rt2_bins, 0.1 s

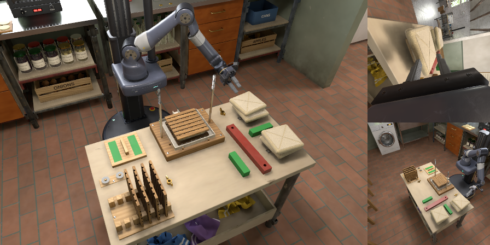R 469 477 109, 95 12 -30, 30 4 95, 41. Base. Camera 1467 -333 1055, -64 31 -70, 42 91 1

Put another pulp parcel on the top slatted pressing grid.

0 125 128 123 128 126 128 161 128 128 128
